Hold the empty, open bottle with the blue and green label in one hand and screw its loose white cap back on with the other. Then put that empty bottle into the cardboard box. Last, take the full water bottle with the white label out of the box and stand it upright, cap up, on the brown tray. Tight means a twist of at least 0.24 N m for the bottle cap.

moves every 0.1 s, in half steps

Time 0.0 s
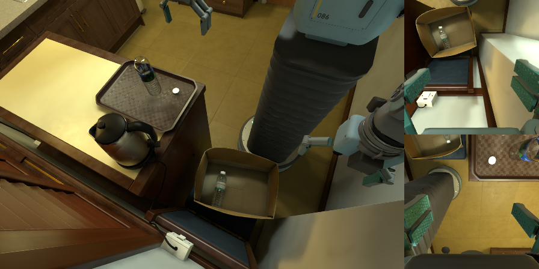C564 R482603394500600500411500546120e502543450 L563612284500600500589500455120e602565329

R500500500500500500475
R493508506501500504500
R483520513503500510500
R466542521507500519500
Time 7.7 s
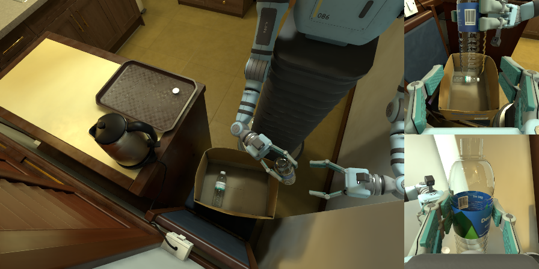C564 R559672296557477421425526439056e543652389 L583682291410538522522495597088e650649335

R523510494502504493500
hold
hold
hold
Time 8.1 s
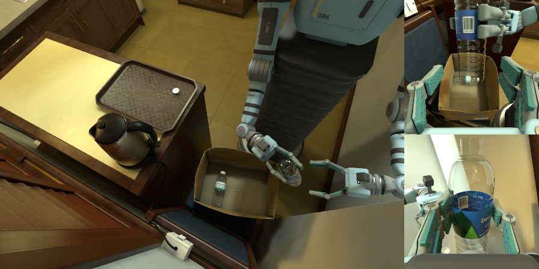C564 R561673295554476420425529441056e545652388 L583682291410538523522495597088e650649335

L488504503
L477510506
L459518509
L445524512
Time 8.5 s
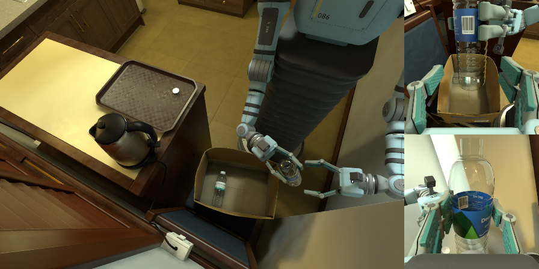C564 R562673295555476420425529441056e545652388 L578685292410538523523495597088e646649336

L442524515
L448522514
L463516510
L479510506500498500463
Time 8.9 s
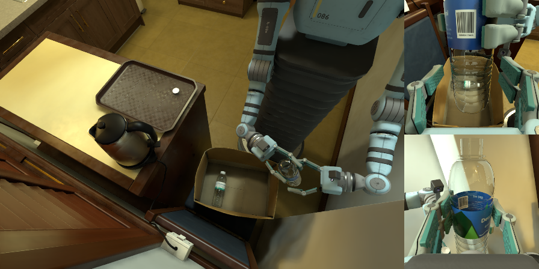C564 R561673295554476420425529441056e545652388 L567689295410538523523495597088e638649336

hold
L500500500
R500500500
L500500500
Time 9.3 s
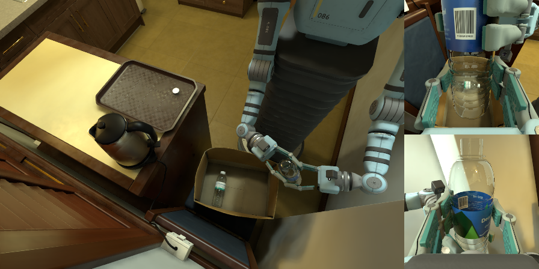C564 R562673295555476420425529441056e545652388 L566690296410538522522495597057e637649336

hold
hold
hold
R500500500500500500527
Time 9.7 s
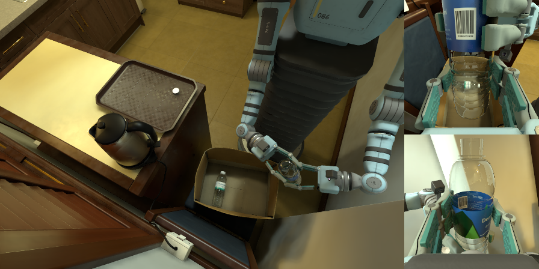C564 R561674295555476420425529440056e544651388 L566690296410538522522495597055e637649336

hold
hold
hold
hold
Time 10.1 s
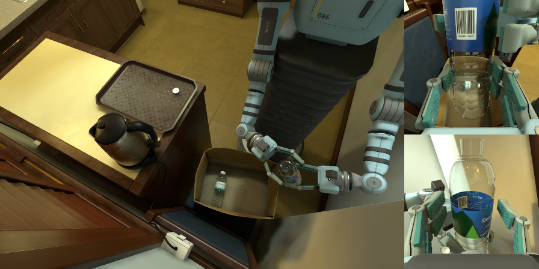C564 R561674295555476420425529440083e544651387 L566690296410538522522495597054e637649336

hold
R499500502
R493502512
R483506523
R470510543499500502500
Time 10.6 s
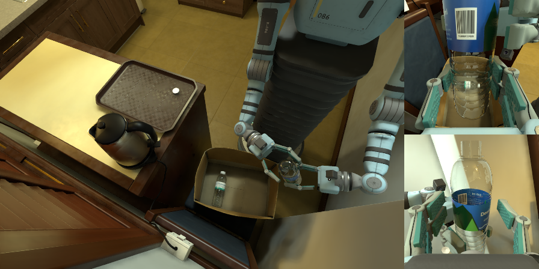C564 R559675298555477420425529441083e544653390 L566690295410538522522495597054e637649336

R456510561496498507473
R442504571491492521500
R429494576484486535500
R423482576480480549500
